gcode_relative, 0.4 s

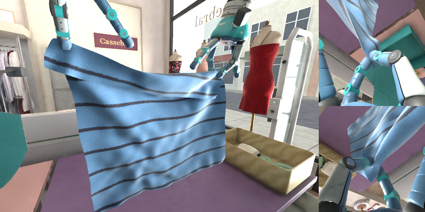R 462 -304 1214, 15 13 -98, 97 18 17, 0, tips 0 -5 122, 90 0 113, 0 8 122, -90 0 114. L 404 21 1255, 22 4 -97, -96 -18 -22, 0, tips 0 5 121, 92 0 112, 0 -7 122, -92 0 112. Base. Head -20 12. Camera 164 -32 1208, 92 -34 -21, -34 -94 0

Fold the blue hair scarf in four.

T1 G91 G1 X0.1 Y-0.4 Z-40.6
T2 G91 G1 X0.1 Y0.4 Z-40.5
